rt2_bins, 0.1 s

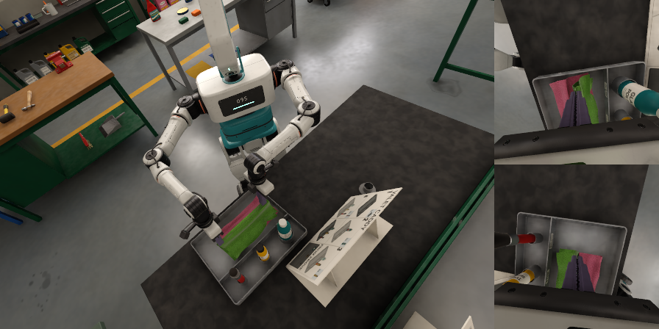R 615 -292 98, 14 -1 -99, -90 -43 -12, 2. L 512 -70 96, 6 -7 -100, 91 42 2, 2. Base. Camera 1015 -77 1044, -61 0 -80, 28 94 -21

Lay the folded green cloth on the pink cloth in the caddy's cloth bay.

0 122 125 119 128 128 128 255 121 125 118 128 128 128 254 128 128 128
